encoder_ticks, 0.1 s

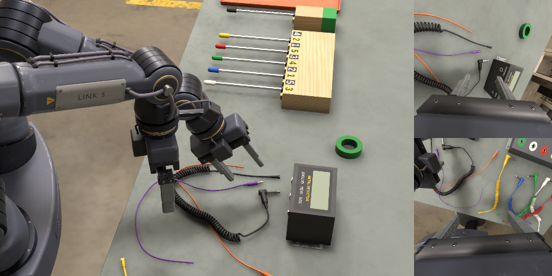R joints -1 7 12 103 -22 76 19, 387 -221 238, 0 0 -100, 0 -100 0, 110. L joints -67 67 -54 85 35 30 93, 568 -85 104, 51 -7 -86, 85 -12 52, 60. Torso joints 522. Camera 315 -1008 1022, 14 74 -66, 98 -20 -2
2041,2123,2180,3223,1802,2909,2260,110,1288,2808,1435,3013,2446,2388,3101,60,522

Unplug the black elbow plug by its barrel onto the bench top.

2041,2124,2180,3222,1802,2909,2260,110,1264,2789,1417,3025,2436,2408,3109,60,522
